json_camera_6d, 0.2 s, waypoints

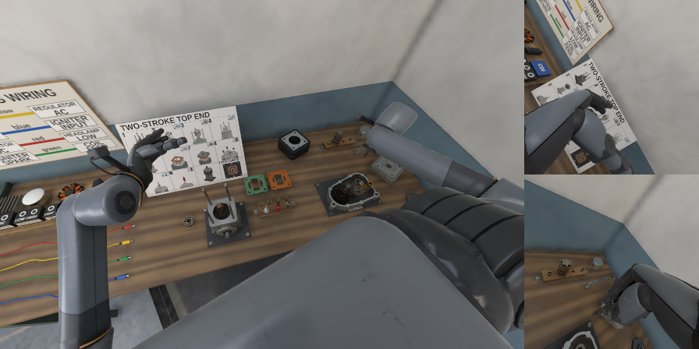R 408 -112 730, 1 56 83, 65 -63 42, 0, tips 17 38 123, 24 52 124, 6 53 125, -14 43 56. L -240 -95 521, 63 -58 51, 74 24 -63, 96, tips 17 13 122, 29 -106 123, 6 -107 125, -18 -107 121. Base. Camera 738, 0 -55 -83
{"right": {"position": [0.408, -0.112, 0.730], "rotation": [-0.759, -0.538, 0.367, 0.651, -0.634, 0.418], "gripper": 0.000, "thumb": [0.017, 0.038, 0.123], "index": [0.024, 0.052, 0.124], "middle": [0.006, 0.053, 0.125], "ring": [-0.014, 0.043, 0.056]}, "left": {"position": [-0.240, -0.095, 0.521], "rotation": [-0.250, -0.776, -0.579, 0.735, 0.237, -0.635], "gripper": 0.096, "thumb": [0.017, 0.013, 0.122], "index": [0.029, -0.106, 0.123], "middle": [0.006, -0.107, 0.125], "ring": [-0.018, -0.107, 0.121]}, "base": [0.000, 0.000, 0.000]}

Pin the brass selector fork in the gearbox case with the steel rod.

{"right": {"position": [0.410, -0.085, 0.711], "rotation": [-0.680, -0.602, 0.417, 0.733, -0.564, 0.380], "gripper": 0.000, "thumb": [0.017, 0.054, 0.117], "index": [0.024, 0.047, 0.121], "middle": [0.006, 0.041, 0.119], "ring": [-0.013, 0.043, 0.056]}, "left": {"position": [-0.240, -0.095, 0.520], "rotation": [-0.250, -0.775, -0.580, 0.736, 0.237, -0.635], "gripper": 0.096, "thumb": [0.017, 0.013, 0.122], "index": [0.029, -0.106, 0.124], "middle": [0.006, -0.107, 0.125], "ring": [-0.018, -0.107, 0.121]}, "base": [0.000, 0.000, 0.000]}
